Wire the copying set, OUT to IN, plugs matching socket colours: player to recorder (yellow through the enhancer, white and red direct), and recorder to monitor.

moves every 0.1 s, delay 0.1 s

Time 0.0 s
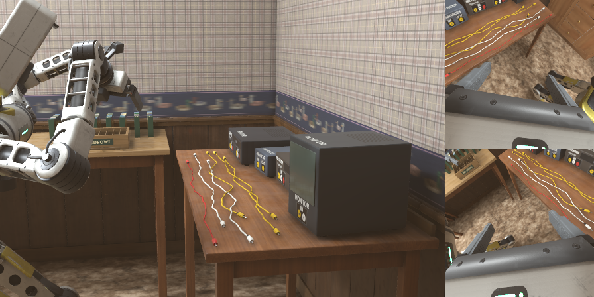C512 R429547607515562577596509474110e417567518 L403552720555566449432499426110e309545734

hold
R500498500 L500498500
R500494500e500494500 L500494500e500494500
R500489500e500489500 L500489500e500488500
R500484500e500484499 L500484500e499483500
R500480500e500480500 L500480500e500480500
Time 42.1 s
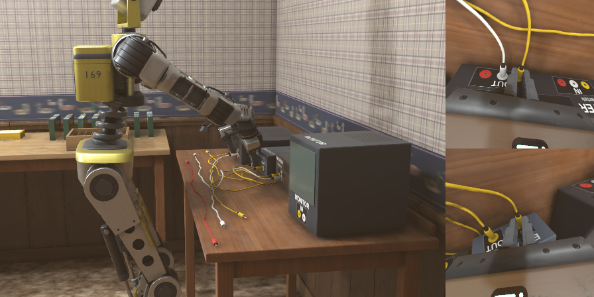C512 R525619741520591536475469592011e493555654 L506619792531594514486490598010e424542800

R503499499500501498500 L504498499500501498500
R502499499 L503499499
R502499500 L503499500501500498500
hold
hold
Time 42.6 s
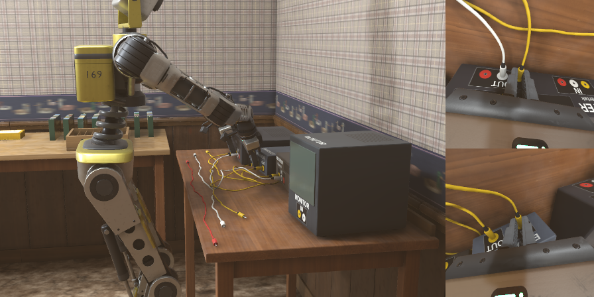C512 R525619741521591536475469592011e493555654 L506619792531594515486489598010e424542800

R501499500500500500500 L501499499
R499499500500500500510 L500500499499500500510
R499500500501500500506 L499500499
L499500500500500500500
R500500499500500500500
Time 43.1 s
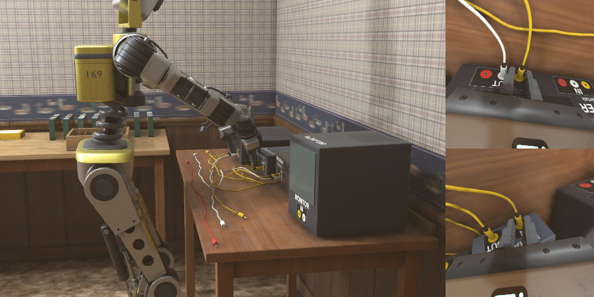C512 R525619741521591537475469592017e493556653 L506619792531594514486490598020e424542800

R499499500
R498493497 L499499500
R495487492 L498496499
R492482479499503500500e510504473 L496491498500497500500
R490480465499507500503e512507462 L494488498499494500500
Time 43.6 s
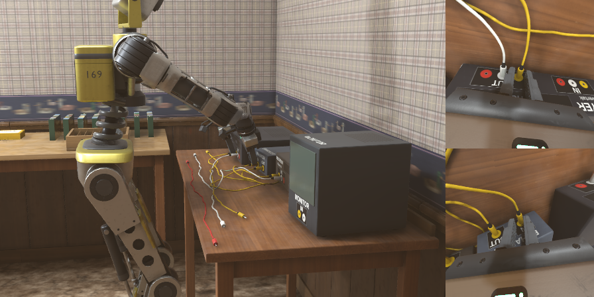C512 R523615739522591536476469592017e495555650 L505618792531594515485490598020e423541800

R489485454498511500500e510507456 L493486498499490500500
R490492448497513500500e505508456 L492487497499488500500
R490496446497514500500 L490488496499487500500
R490497445497515500500 L488490497499486500500
R490498445497515500500 L487492497499486500500
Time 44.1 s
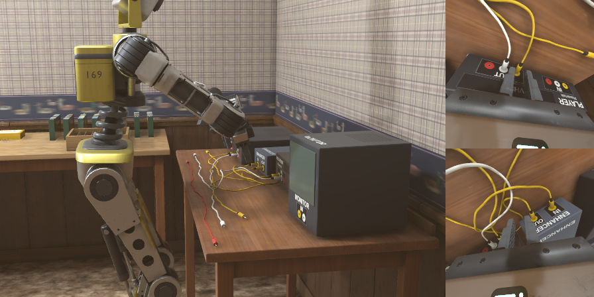C512 R518608712529592527497472596020e499559627 L501611790528594519465491593020e420538801

R491499445497515501500 L486494496499487500500
R490500445497515501500 L486495496499487500500
R490500445497515501500e488504460 L485496496499486500500
R491501445497515501500 L485497496499486499500
R491501445497515501500 L485498496499487499500
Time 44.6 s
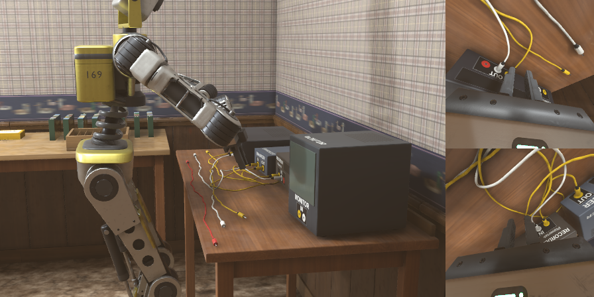C512 R513607682535593514524477594020e496561604 L493608788523594524441493581020e418535802

R491501446497515501500 L485499495499487500500
R490501446497515501500 L484499495499486500500
R490501446497515501500 L484499496499486500500
R490501446497515501500 L485499496499487499500
R491501446498515502500 L485500495499487499500
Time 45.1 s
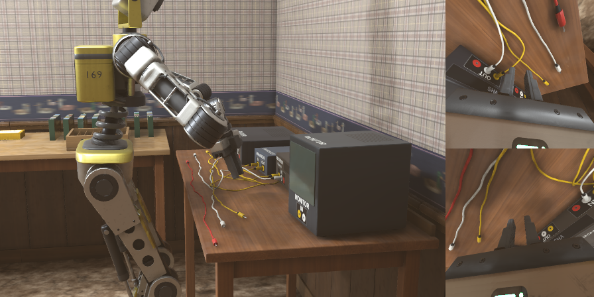C512 R508607651535594499550482584020e487558582 L484607785517595528422496563020e415532803

R491500446498515502500 L485500495499486500500
R491500446498514502500 L485500495499486500500
R491501446498514502500 L485501496499487499500
R490501446498515502500 L484502496500487499500
R490501446498515502500 L484502495500487499500
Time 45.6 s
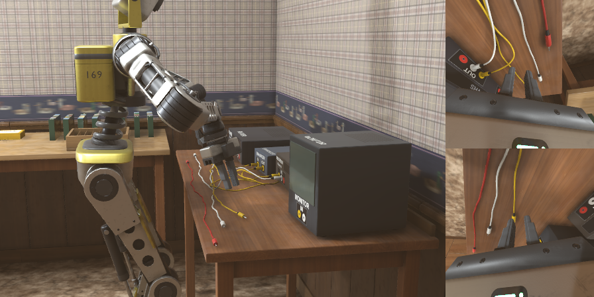C512 R503608621530595487573486567020e473544561 L476607783511595530409498540020e413531803

R491501446498514502500 L485503495499486499500
R491503446498514502500 L486503496499486499500
R491505446498515502500 L485504496499487499500
R490506446498515502500 L485505496500487500500
R490507446499514502500 L486506496500486500500
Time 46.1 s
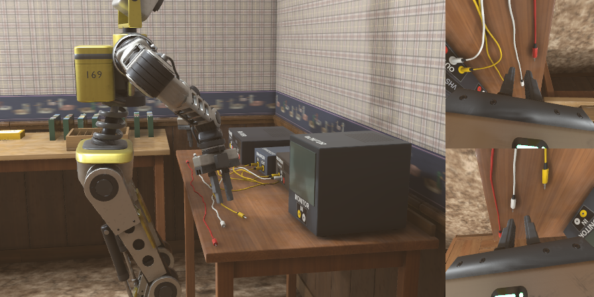C512 R497610588520595475590492542020e456519548 L466609780504595531401500513020e411530803

R491508448499514503500 L487507495499486499500
R492508453499515503500 L488508496500487499500
R493507460499514502500 L491507497500488499500
R495505472499511502500 L494505498500490499500
R497503483500507501500 L496503499500493499500
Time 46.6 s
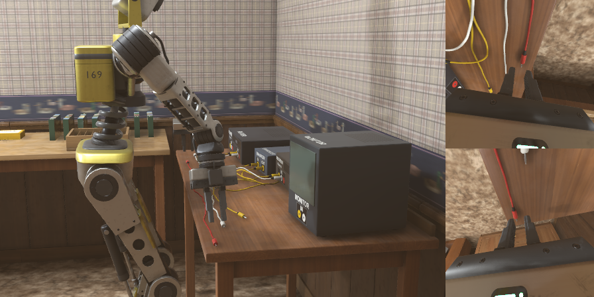C512 R494614564509595470598497518020e451509548 L461613778498595531401502488020e411531803

R499501492500503500500
L499500500500499500500
R500500500
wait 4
R500500501
hold
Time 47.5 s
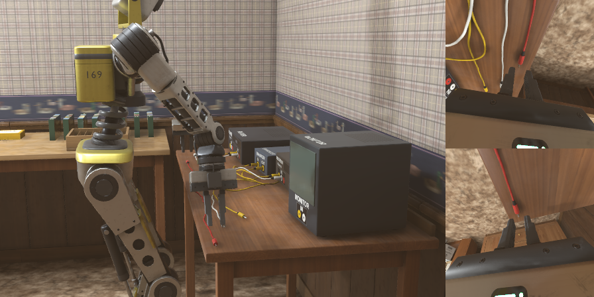C512 R493614562508595470599497515020e451509548 L460613778498595531401503485020e411531803

hold
hold
R498506500500501501500 L501507501
R497513499 L501514501
R498518499 L500519500
R498519500 L500521499
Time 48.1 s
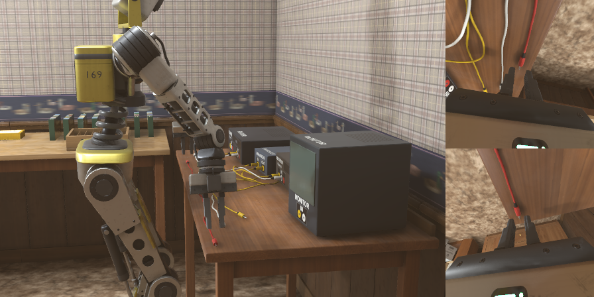C512 R493617562507595470599497514020e452511548 L460616778498595531401502485020e411533802

R499517500 L500518499
R500513499 L500513500
R500508500 L500508500
R500504500
L500501500
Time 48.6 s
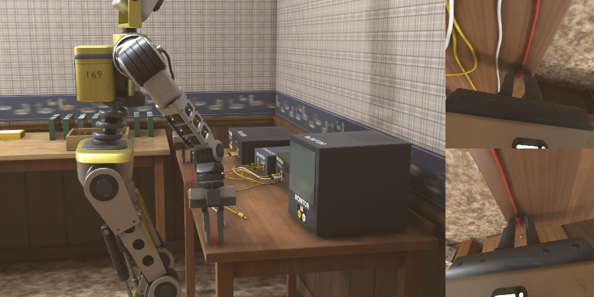C512 R492625562507595470599497514020e454517548 L460625778498595531401502485020e412539801

hold
hold
R500500500500500501480 L500500500500500500480
hold
hold
hold
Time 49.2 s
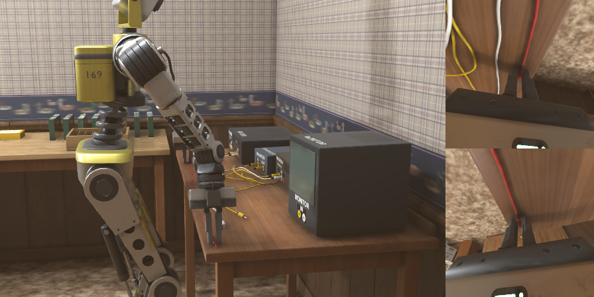C512 R492625562506595470599498514011e455517548 L460625778498595531401503485010e412539801

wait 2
R500493503 L500497500
R502486508 L501494500
R506477518500496499500 L502488500500504500500
R509472529500492499500 L503483500500508500500
R512476539500487500500 L504482500500513501500
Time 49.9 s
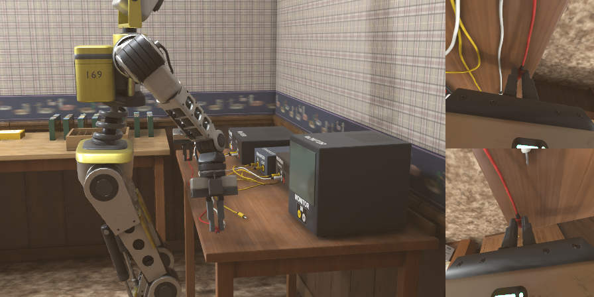C512 R494616570509595470598497520011e453514548 L461620778500595531400503491010e411536802

R514484546500483500500 L506482499500517501500
R516489548500481499500 L510482498500518501500
R516492549501481499500 L512484498500518501500
R515495550501482499500 L514487499500519501500
R515497550501482499500 L517491498500519501500
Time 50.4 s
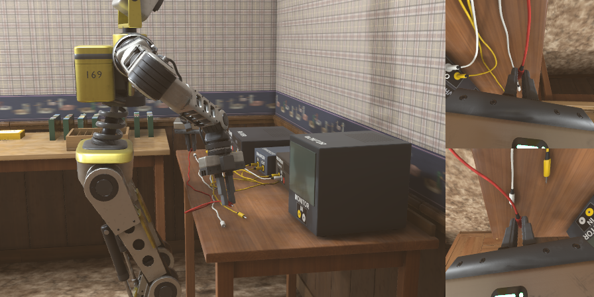C512 R502610594518595475587496549011e459524550 L466612777508595530402501522010e411531803

R516499549501481499500e526531517 L519494497500518501500
R516501549501481499500 L520497497500518501500
R515502550501482499500 L520500498501519500500
R515502550501482500500 L520502498501519500500
R515502550501481500500 L520503497500518500500
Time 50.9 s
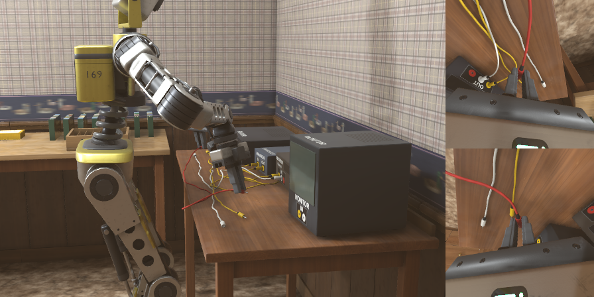C512 R510610622527595485564494577011e473542560 L476610776516595526417499555010e413532803

R515502550501481499500 L519504497500518501500
R515502549502481499500 L518506497501519501500
R515502549502482500500 L518507498501519500500
R515504549501482500500 L517510498501518500500
R515506550501481499500 L516512498501518500500
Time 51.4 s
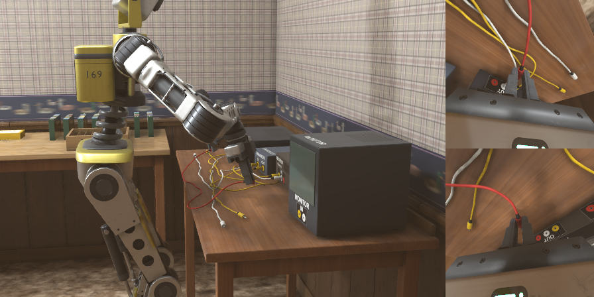C512 R518611649531595497533492594011e487554578 L487613775524595520441497581010e417537802

R515509549502481499500 L516512499501519500500
R515511548502481500500 L517511499501519500500
R516512546501482500500 L517508500501518500500
R519512542501483500500 L518505502501517500500
R522510530501486500500 L515503502500514500500
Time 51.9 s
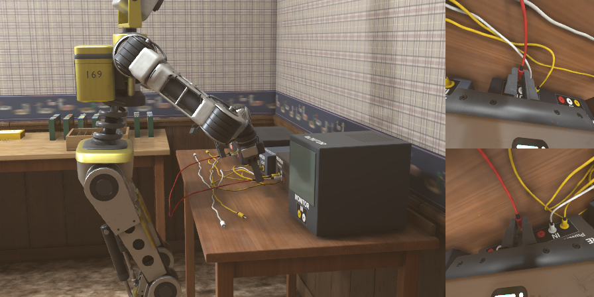C512 R528617678529595511494491599011e498558602 L497619775530595512476495597010e421542800

R524507517501490500500 L512502501500510500500
R519504507 L508501501
R512501502501499500500 L505500501
R506500500 L502500501
hold
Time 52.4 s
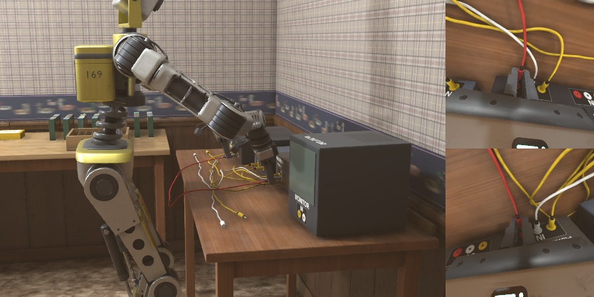C512 R536619683528595515485489598011e500557607 L501619775530595509485495599010e423543799

hold
R503500501 L504500500500500501500
R506499501 L508499500
R508499502500500499500 L509499501
R508500502 L508500502501500500500
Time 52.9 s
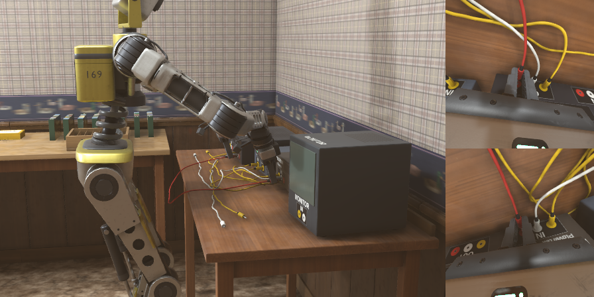C512 R538619683528595515485489598011e500556608 L504619775530595509485495599010e425544799

R509500501 L509499501
R510499501 L510499501500501499500
R511498500500501498500 L511498501500501498500
R512498500 L513498501500501497500
R513498500 L514497501
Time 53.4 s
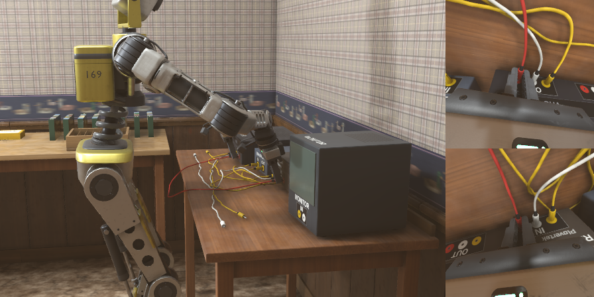C512 R542619684529595514485490598011e501556610 L507619776529595510486494599010e428546798

R513498499 L515497501
R512498499500501497500 L513497500
R513498499 L513496500500500496500
hold
L512497500
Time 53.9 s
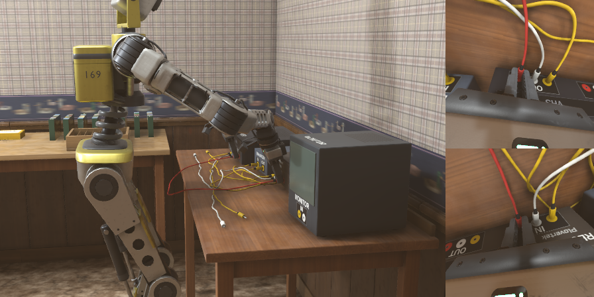C512 R543619684528595514485490598011e501555611 L509619776529595510485494599010e429547797

R508499499501501497500 L508498500500501497500
R504499499501501498500 L503499499500501498500
R503499499500501499500 L502499499
L502499500
hold
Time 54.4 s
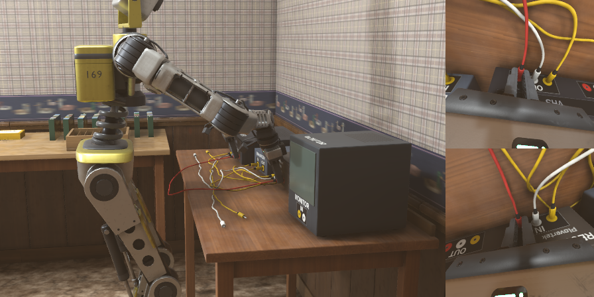C512 R543619684528595514485489598011e501555610 L509619776529595510486494599010e429546797

L502499500500500499500
hold
R503499499500500499500
R501500499 L501500499500500500500
R499500499500500500510 L499500499500500500510
hold
R499500500
hold
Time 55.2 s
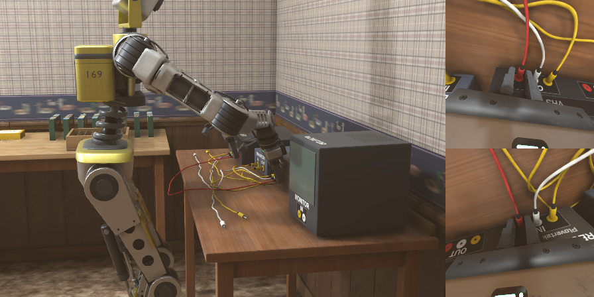C512 R543619684528595515485489598021e501555610 L509619776530595510486494599020e429546797

R499500500
R498496500 L499497500
R496491498500501500500 L497493500500499501500
R493484495500503499500e499499492 L494487499500496500500
R489479491499506499500 L492483499499492500500
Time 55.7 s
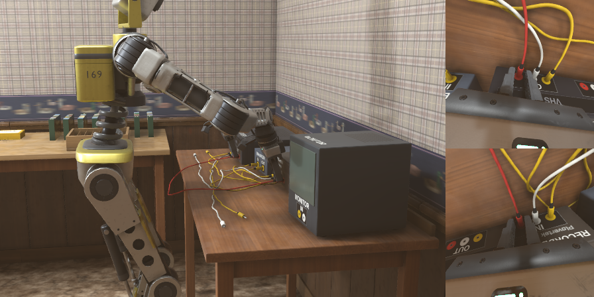C512 R542616684528595514486489598021e501555609 L508617776529595510484494599020e428545798

R486482485499510499500 L488483503499487500500
R485487479499512498500 L485485506499484499500
R484492475499513499500 L482490509499483500500
R485494473499513499500 L482493512500482500500
R486496472499513499500 L484495514500482499500
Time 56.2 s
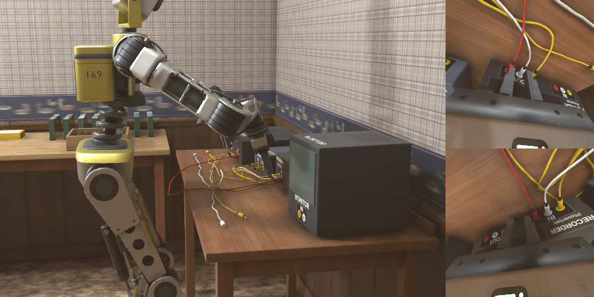C512 R534608673533594506506491599021e499554600 L500609779526595516458496591020e423540800

R487497472499514499500 L485496517499482499500
R488498472499514498500 L486497519499482500500
R488499472498513499500 L488498520500482500500
R488500471498513499500 L490498521500482499500
R488500470498513499500 L491499521499482499500
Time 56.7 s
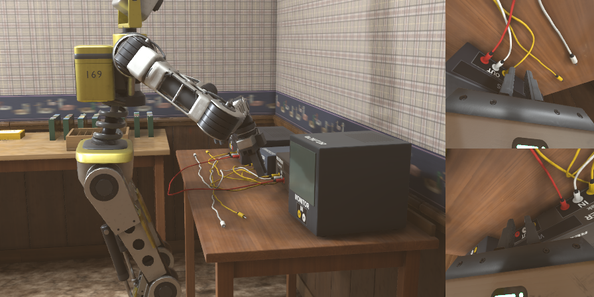C512 R526607655536593494534493594021e494554587 L491607790520595525427497568020e417533803

R488500470498513499500 L492500521499483499500
R490500471499514499500 L493499522500483499500
R489501471498514499500 L493500522500482500500
R489501471498513499500 L493501523500482500500
R488502471498513500500 L493502523500482499500
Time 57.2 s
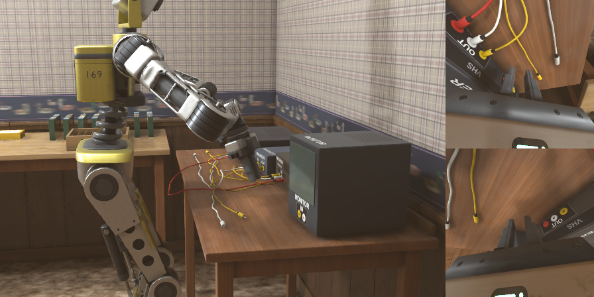C512 R520607639535592482557494582021e487553578 L487607802512595529408499539020e415531803

R488502471498513500500 L492502522500482499500
R488503471498513499500 L492503521500483499500
R489505472498513499500 L492504521500483499500
R489507472498513500500 L492506520501482499500
R489507472498513500500 L492508519501482499500
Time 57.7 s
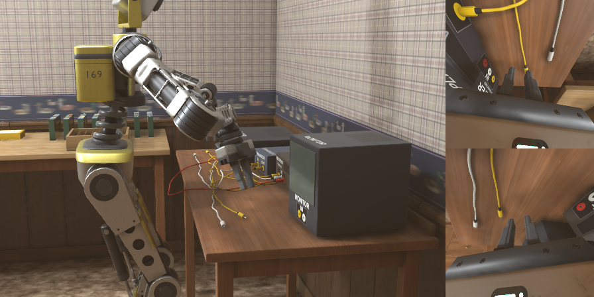C512 R514609624531591472574496567021e482551571 L483609813504595532400501509020e414530803

R489508475498514500500 L492509517500482499500
R490508480498513500500 L492508514500483499500
R494506486499510500500 L494506509501487500500
R496504491499507500500 L497503505501492500500
R498502496 L499501503500496500500
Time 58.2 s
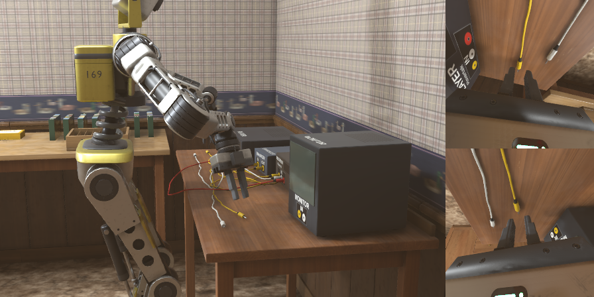C512 R509613613524590463587497549021e476549566 L479613821495594533402502479020e415532803

L500501501
hold
hold
R501507500500501500500 L500506505500499500500
R502514500 L499513510500498499500
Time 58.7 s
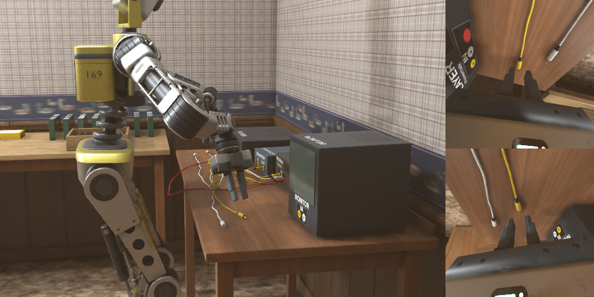C512 R509614612523590462588497547021e476549565 L479614821494594532403502477020e416533803

R501518501500501500500 L499519510500497499500
R501519500500502500500 L499521508500497500500
R501517500 L499518504
R500513500 L500513501
R500508500 L500507501
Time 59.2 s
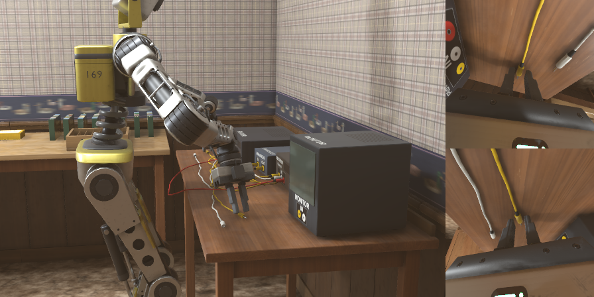C512 R510624612522590462589498545021e476553568 L478624825494595532404503473020e418539801

R500504500 L500504500
hold
hold
R500500500501500500480 L500499500500500500480
hold
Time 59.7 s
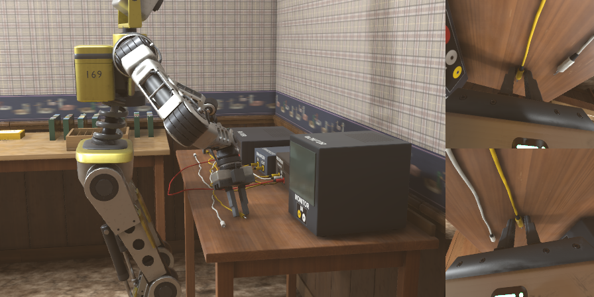C512 R510625612522590462589498545021e476554568 L478625825494595532404503473020e418540801

hold
hold
R500500500
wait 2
R500498500 L501494497
R500496500 L503487491
R501492499500497500500 L506479479500503499500
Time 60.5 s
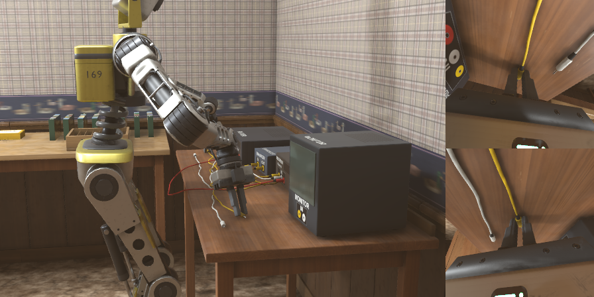C512 R510624613522590462589497545011e476553568 L479623824494594532404503473010e418539801

R501489499499495500500 L509474467501507499500
R502487498499492501500 L510478458501510499500
R502487498499489501500 L511486452500513498500
R502487498500488501500 L511490450500515498500
R503487497500489501500 L512491449500515498500
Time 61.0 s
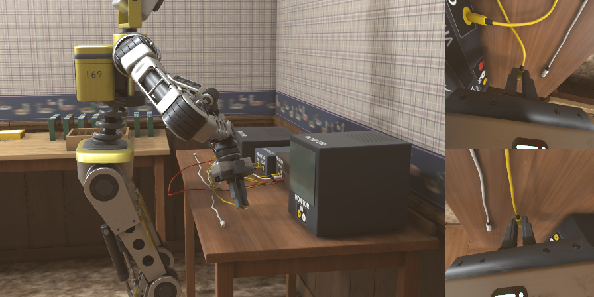C512 R510618612526590465582499558011e476549565 L484612803503594534401506491010e417536802

R504488496499489501500 L513493449499514497500
R505489496499488501500 L514495449499514497500
R506490494499488501500 L514497449499515498500
R507491492499489501500 L515498449499515498500
R508493492499489501500 L516499449499514498500
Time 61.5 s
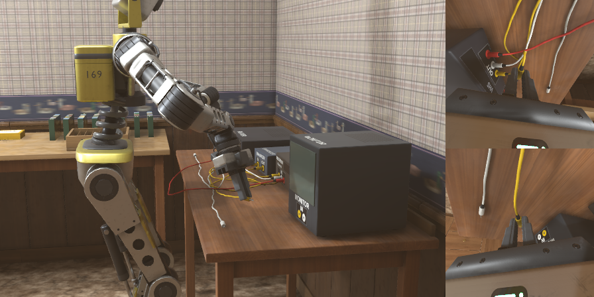C512 R513611609532590470567501574011e474543560 L492609775516594530402511519010e423544799

R509495492500488500500 L516501450499514497500
R509497491500488500500 L516501450499515497500
R509498490499489501500 L516501450499515498500
R510500490499489501500 L517502449499515498500
R510502491499488500500 L517502450499514498500
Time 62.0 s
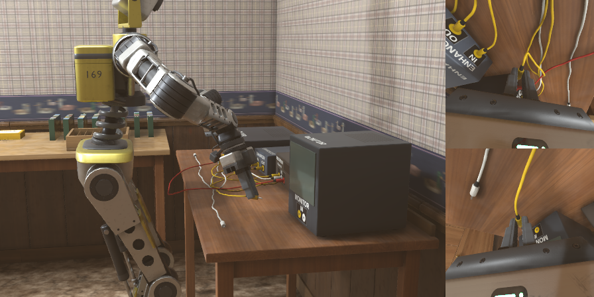C512 R518609604536590476549503587011e470536556 L501609747528593523412515545010e437557790

R510502491499488500500 L517501450498514497500
R509503490499489500500 L517501450498515497500
R509504491499489500500 L516502450498515498500
R509505491499488500500 L516501449498515498500
R509505491499488501500 L517501449498515498500e523509469
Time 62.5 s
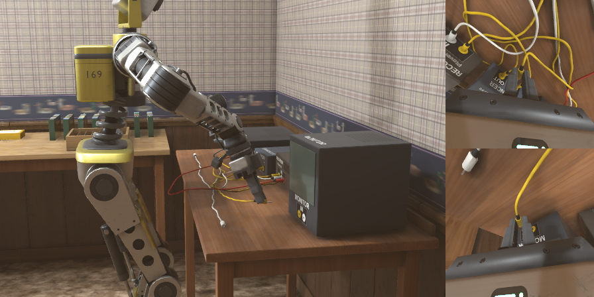C512 R524611599541590483528505596011e467531553 L511610719537592511429520568010e451565775

R508506492499489501500 L517502450498514499500e521508468
R507508493499489500500 L516502450497514499500e521504469
R507510494499488500500 L516503450497515498500e519502469
R508510495499488500500 L516505450498515498500
R509508496499489500500 L515507450498515499500
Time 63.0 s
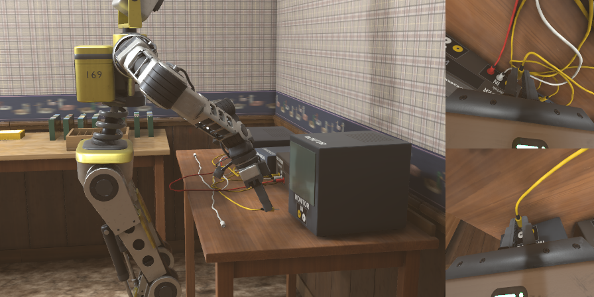C512 R529616595543590492503507600011e465529552 L521612688540591495454525585010e466568754

R511507499499489500500 L515508450497514499500
R512505501499488500500 L515509451497514499500
R512504501499488499500 L516510452497515499500e510497464
R512503502499489499500 L518510456497514499500e508496465
R510502502499491500500 L522508471497511499500
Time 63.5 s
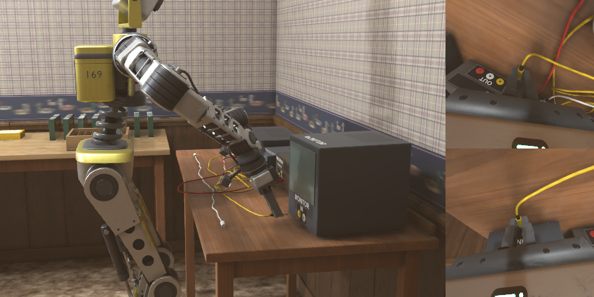C512 R534619595545590499484509598011e466530553 L529617663538590481477529593010e473566738

R508501502499494500500 L525505487498507499500
R506500502 L520503496499503500500
L512501500
L506500501
R501500500
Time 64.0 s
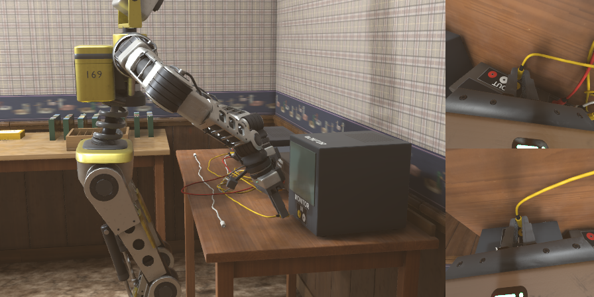C512 R537619596545589502476510597011e468532554 L540619658537590476486531594010e476562729

hold
hold
hold
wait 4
R504499499499500501500 L504500501
R508498500499500502500 L509500501500501500500
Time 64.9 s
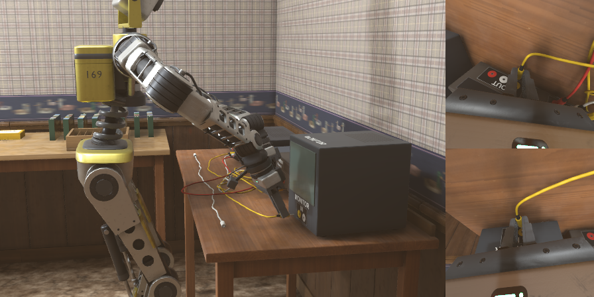C512 R538619596544590501476511597011e468532554 L540619658537590476485531594010e477562728

R509499501 L511500501
R509500502 L510500501
R509499502 L509499501
R509499502500499499500 L509499502
R510498503501499498500 L510500503500499499500
